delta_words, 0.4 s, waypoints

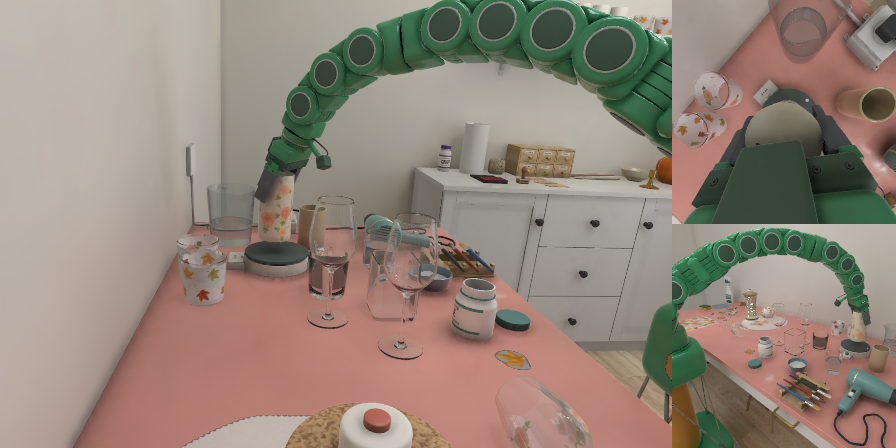R -123 239 1032, -36 91 20, 46 -1 89, 78. Camera 413, 2 28 96, 100 -7 0

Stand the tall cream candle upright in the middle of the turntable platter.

R right 4 down 22 tipnear 1 tipright 2 close 10
